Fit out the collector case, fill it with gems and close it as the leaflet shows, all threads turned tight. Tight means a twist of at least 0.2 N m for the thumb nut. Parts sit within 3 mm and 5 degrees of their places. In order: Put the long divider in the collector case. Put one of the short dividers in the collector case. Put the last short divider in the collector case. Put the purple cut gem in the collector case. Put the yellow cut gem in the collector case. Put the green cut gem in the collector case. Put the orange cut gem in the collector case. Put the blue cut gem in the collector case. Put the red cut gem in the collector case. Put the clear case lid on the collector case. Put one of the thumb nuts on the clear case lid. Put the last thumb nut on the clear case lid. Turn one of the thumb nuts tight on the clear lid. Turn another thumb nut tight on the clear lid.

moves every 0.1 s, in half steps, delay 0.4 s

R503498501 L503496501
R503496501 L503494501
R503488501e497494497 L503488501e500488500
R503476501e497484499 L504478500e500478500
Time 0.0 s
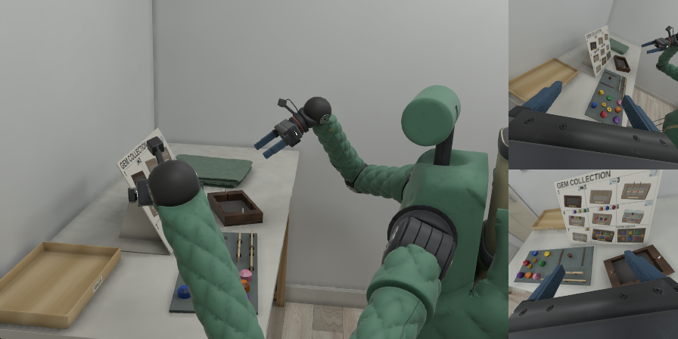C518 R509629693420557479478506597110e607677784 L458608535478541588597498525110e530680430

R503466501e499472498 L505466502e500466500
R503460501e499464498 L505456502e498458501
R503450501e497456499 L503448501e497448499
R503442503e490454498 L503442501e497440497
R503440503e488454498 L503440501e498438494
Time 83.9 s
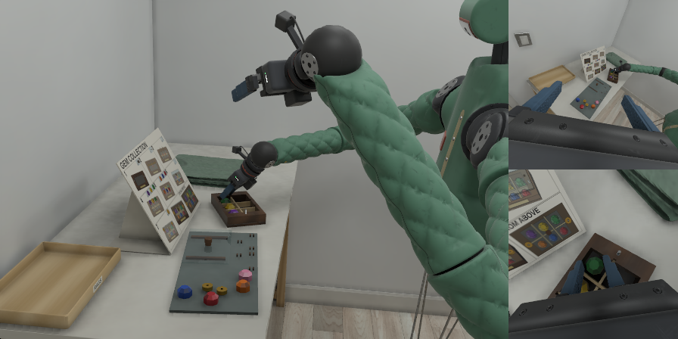C518 R481675730443576530547500588036e612632791 L507550513459541581589498546110e602622428

R512478388499472496500e450516472
R514488386497472496500e448518469
R514492384497472496500e447522465
R516496385499472496508
R516496383499470496500
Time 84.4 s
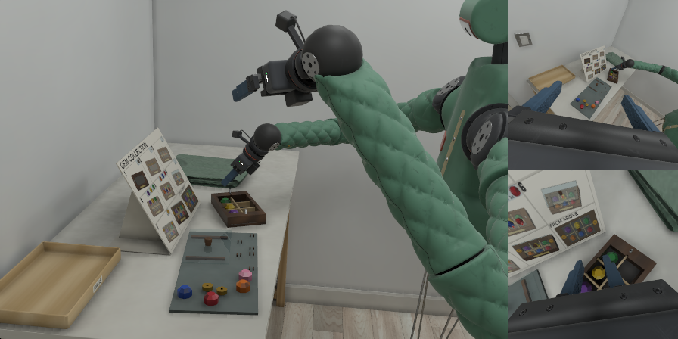C518 R483662712440578520531499595036e604632788 L507550513459541581589498546110e602622428

R516500383499470496500
R516498387499472496500
R518498383499472496500e438522448
R516498383499472496500e435518445
R516498385499472496500e437518442
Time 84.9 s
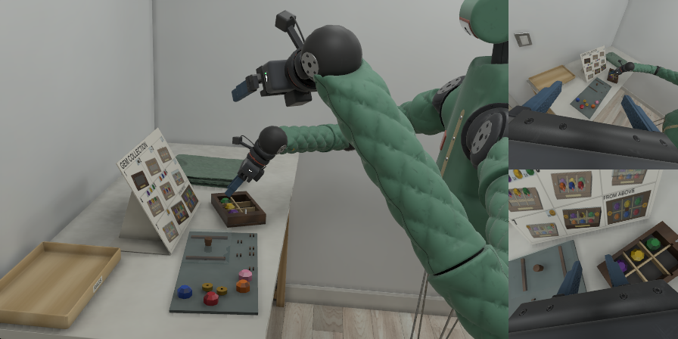C518 R486661681440580503505500600044e591638779 L507550513459541581589498546110e602622428

R516498385499472496500
R516498387499472496500
R516496387499472496500
R518498387501472496500
R518498387502472498500e438508426
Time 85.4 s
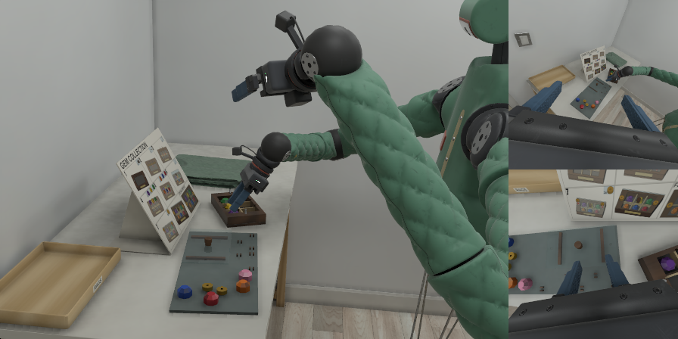C518 R489661654444582490482500598044e578642768 L507550513459541581589498546110e602622428

R518498387502472498500
R519500389501472496500
R519502389499472496500
R517506391500472498500
R516512398502474498500
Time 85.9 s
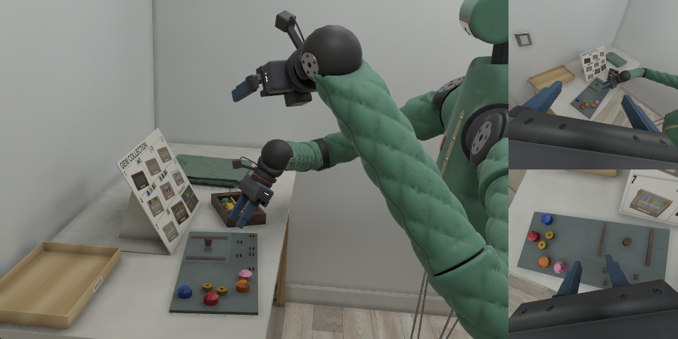C518 R492662624451584478458500591044e563646750 L507550513459541581589498546110e602622428

R516524410502476498500
R514530428502480498500
R510538455500484498500
R505538481500490500500
R504532497
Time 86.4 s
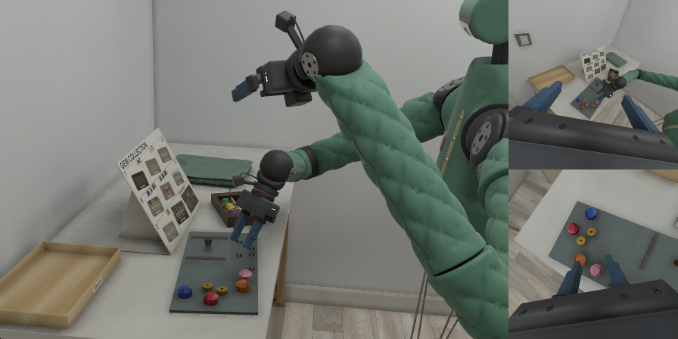C518 R497664592461586467436500576044e549648726 L507550513459541581589498546110e602621428

R502520500
R502508502
hold
hold
hold
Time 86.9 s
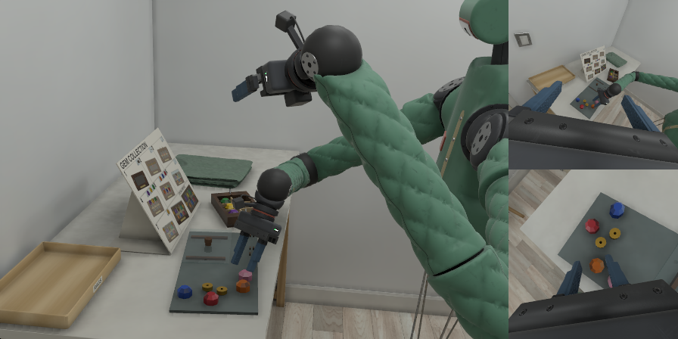C518 R498673584465587465428500569044e549652722 L507550513459541581589498546110e602621428

hold
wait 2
R502504502
R502512502
R501520504
R501524504498498500500
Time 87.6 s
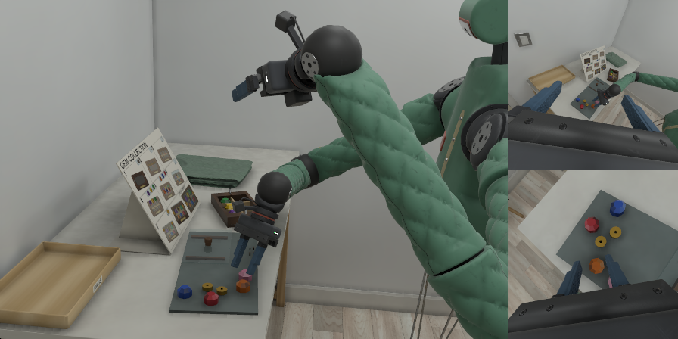C518 R498675584465587464428500570044e549652722 L507550513459541581589498546110e602621428

R502526502
R502524502
R502518502
R502514502
R502508502
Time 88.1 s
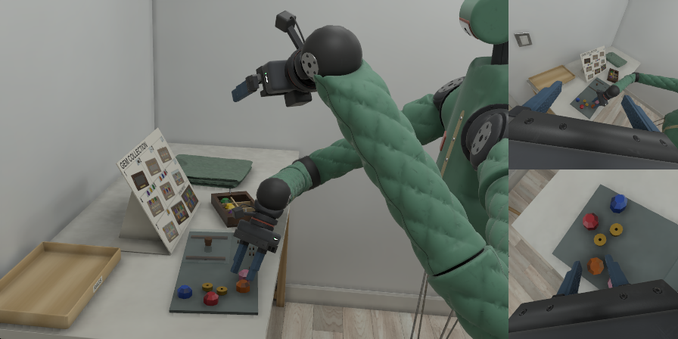C518 R498680584466587463428500569044e551655723 L507550513459541581589498546110e602621428

R502504502
hold
R502498502500500500481
hold
hold
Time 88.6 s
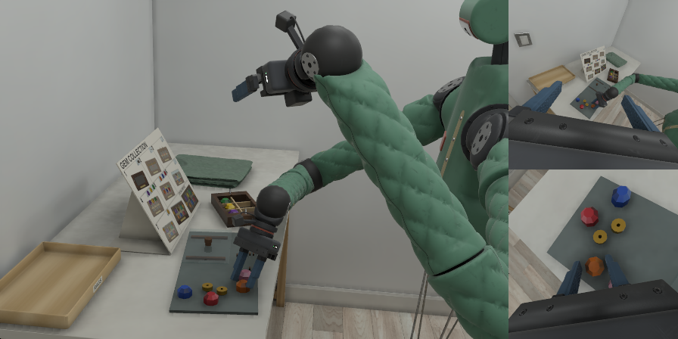C518 R498684584466586463428500569044e552656723 L507550513459541581589498546110e602621428

hold
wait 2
R502482502e489488494
R502466502
R500444502
R501430506500502500500
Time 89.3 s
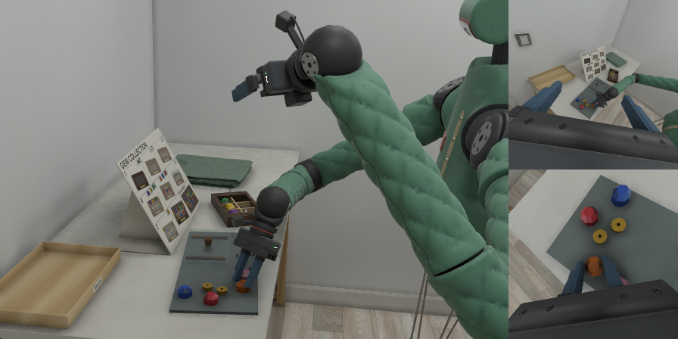C518 R498684584466587464428500569033e553657723 L507550513459541581589498546110e602621428

R502426524500510500500
R503432548500520500500
R500448579500528500500
R500464602500532500500
R502478615500534500500
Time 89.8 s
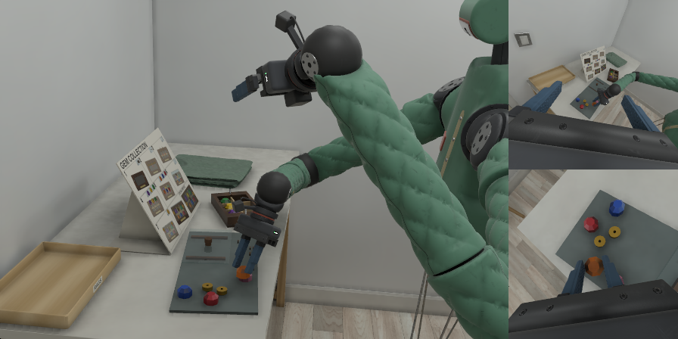C518 R498673584465587464428500570033e549652723 L507550513459541581589498546110e602621428

R503486617502534500500
R503492617502534500500
R503496617500534500500e547490571
R503498619500534500500
R503496617502532500500
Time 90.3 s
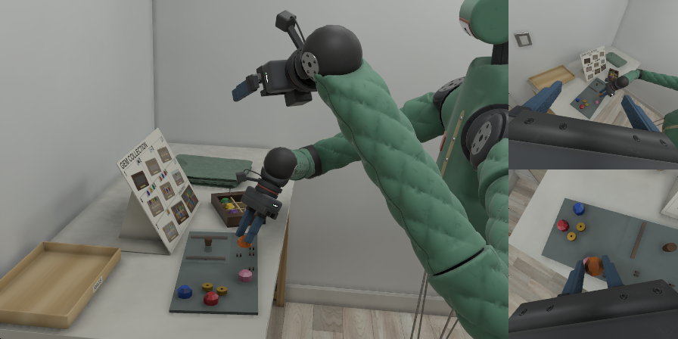C518 R498663608457586474449501586033e554648737 L507550514459541581589498546110e602621428

R502498615502532500500
R504498615500534500500
R505498617500534500500
R505498617500534500500e557480557
R505498617502534500500e555476555
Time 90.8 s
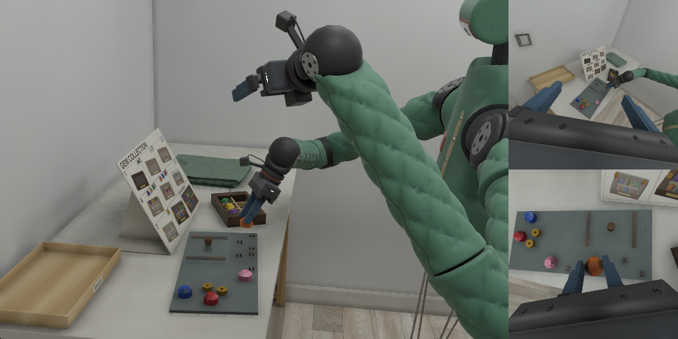C518 R498662638452587488477500597033e568646756 L507550513459541581589498546110e602622428

R503498619502534500500e556476553
R505500619500534500500e557478549
R505500617500532500500
R506502615500532500500
R505504609500532500500
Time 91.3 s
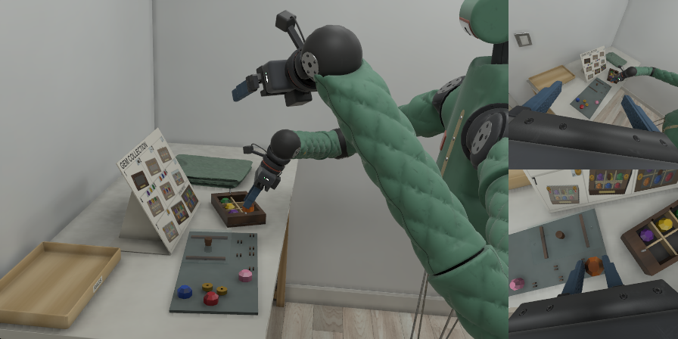C518 R499662672451587505510500599033e588640776 L507550513459541581589498546110e602622428

R505510599502530500500
R504514581502524500500
R504524556500518500500
R504530534500512502500
R502528514
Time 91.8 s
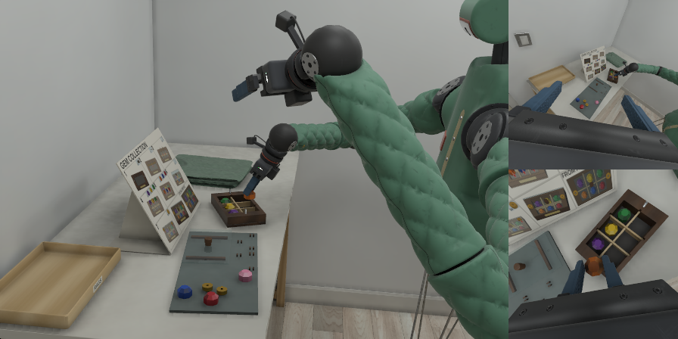C518 R500664698454587517536500593033e601635786 L507550513459541581589498546110e602622428

R503520506
R502510502
hold
hold
hold
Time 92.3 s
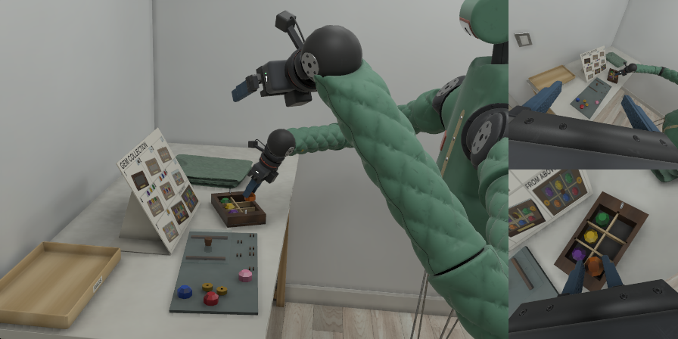C518 R501670708456587523547500588033e609634789 L507550513459541581589498546110e602622428

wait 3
R502506502
R504516501
R504528501e497508494
R502534502e497508494
R502534502
R502530502
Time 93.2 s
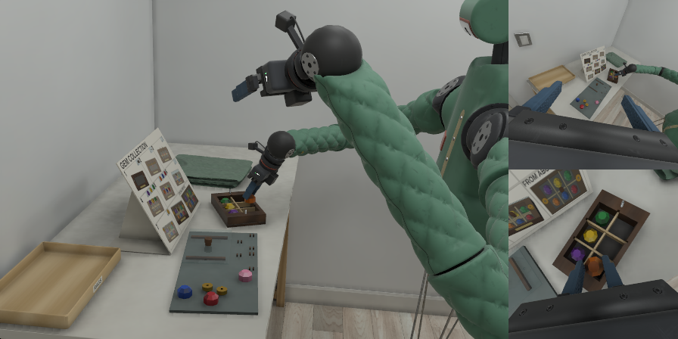C518 R501672708456587523547500589033e609635789 L507550513459541581589498546110e602622428

R502524502
R502518502
R502512500
R502506500
R502502502
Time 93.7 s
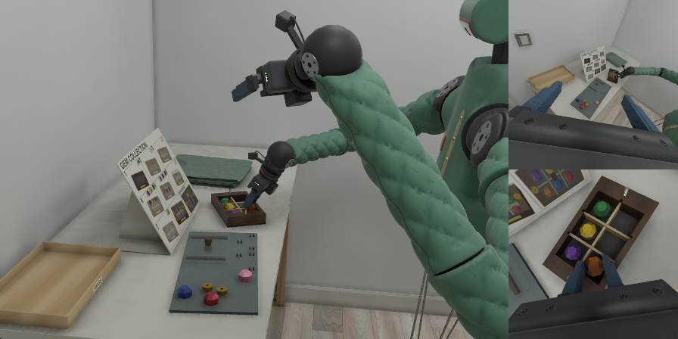C518 R501681708456587523547500588033e611637788 L507550513459541581589498546110e602622428

R502500502500500498510
R502498502500500498503
hold
hold
hold
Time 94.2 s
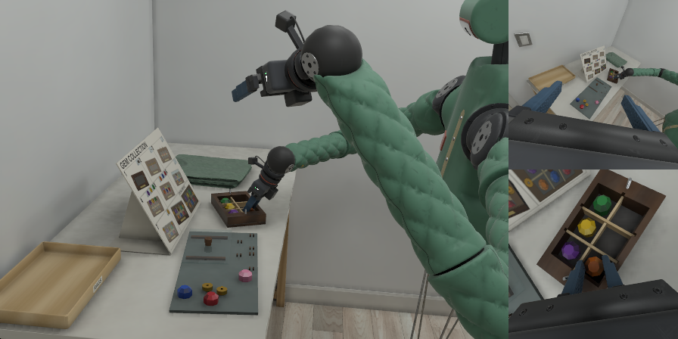C518 R501683708456586523547500589033e611638788 L507550513459541581589498546110e602622428

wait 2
R502484502
R502466502
R502444502
R500430498500498502500
R496426478500494500500
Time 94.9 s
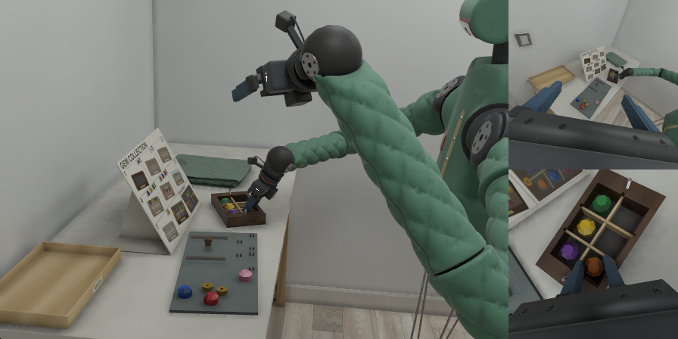C518 R501683708456587523546500589036e611638788 L507550513459541581589498546110e602622428

R488434453500488500500
R478450423500484500500
R470466402500480500500e416520450
R468480392500480500500
R468486388498480500508
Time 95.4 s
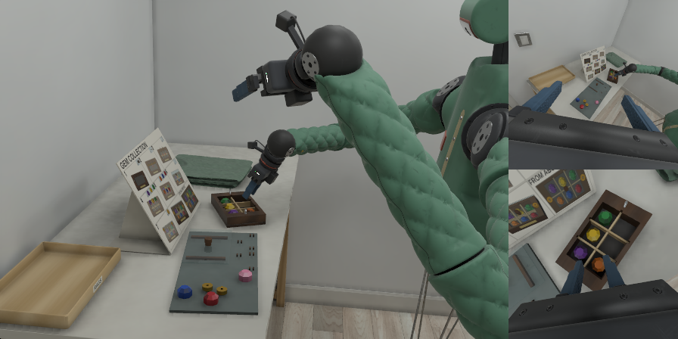C518 R500668705456587522544500590036e607634788 L507550513459541581589498546110e602622428

R470492388498480500500
R470496388500478502500
R469496386500478502500
R470498388498480500500
R470498390498480500500e427512424
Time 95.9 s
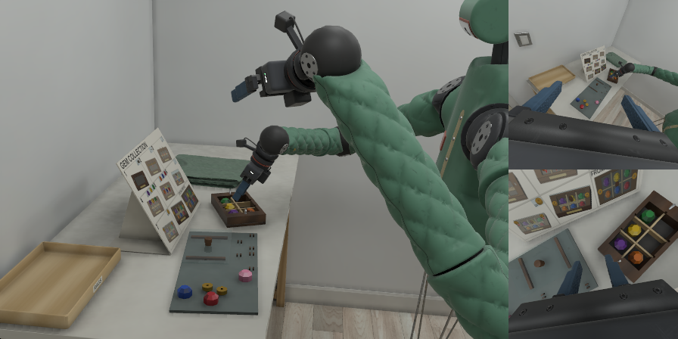C518 R492662679453587514528500596044e588639776 L507550513459541581589498546110e602622428

R470496388500478502500e427506420
R470496390500480502500e432506417
R470496390498480500500
R469498386498478500500
R470496388498478500500
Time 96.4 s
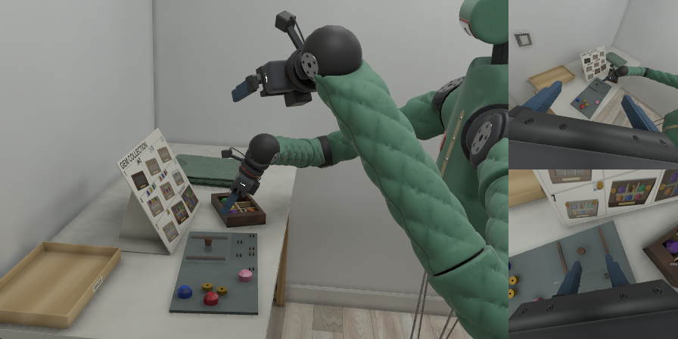C518 R482662646450587504507499600044e564645753 L507550513459541581589498546110e602622428

R469496386498480500500
R472498389500480500500
R470498390500480502500
R470500390498480502500
R472506391498480500500
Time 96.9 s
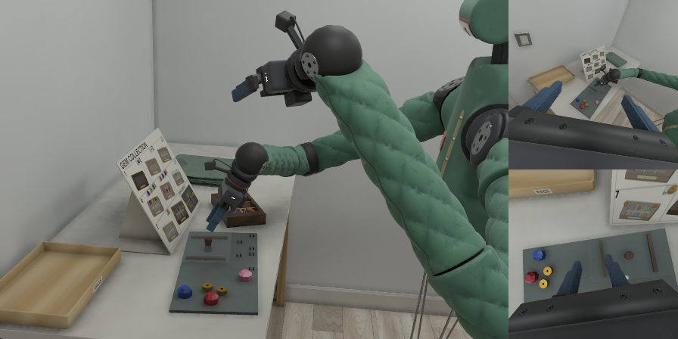C518 R473662616451587494489500599044e549646731 L507550513459541581589498546110e602621428

R473510395498480500500
R475518407498482502500
R480528424498484502500
R490536453498488500500
R496540476498492500500
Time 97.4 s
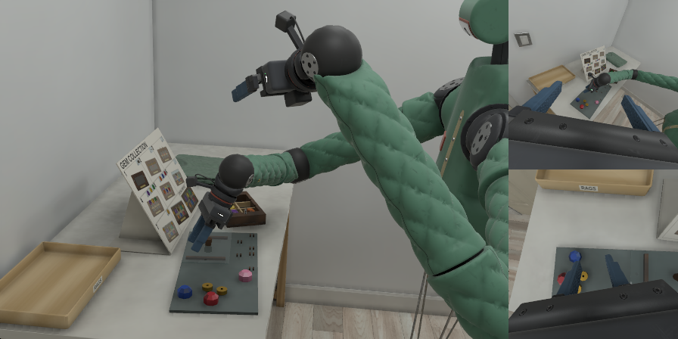C518 R466663590452587487473500596044e540644713 L507550513459541581589498546110e602621428

R499534496
R502522502500498502500
R503508504
hold
hold
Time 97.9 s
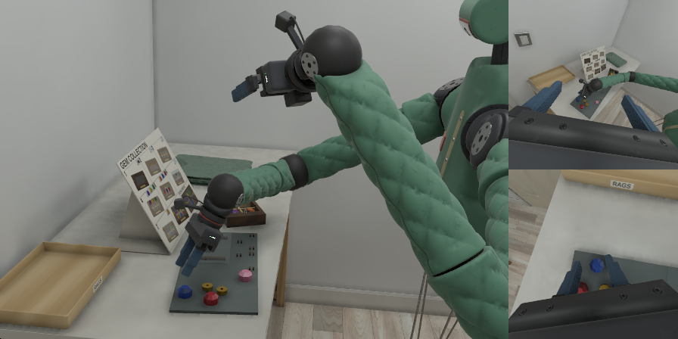C518 R462673575454587481462501593044e538647700 L507550513459541581589498546110e602621428

hold
hold
hold
hold
hold
R500496502
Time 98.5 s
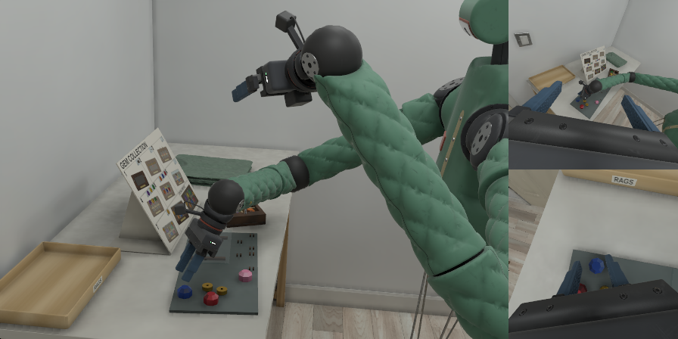C518 R462675575453586481462500592044e538647700 L507550513459541581589498546110e602621428

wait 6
R502504502
R504512501
R505520503500500498500
R503524504
R502526502
R504524499
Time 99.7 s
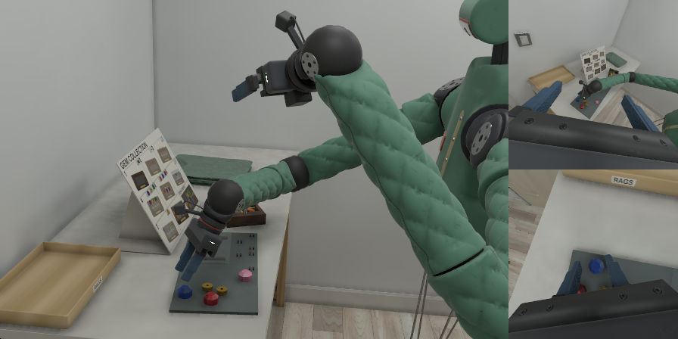C518 R462676575453586481462500592044e539648700 L507550513459541581589498546110e602621428

R502516502
R502512502
R502508502
R502504502
hold
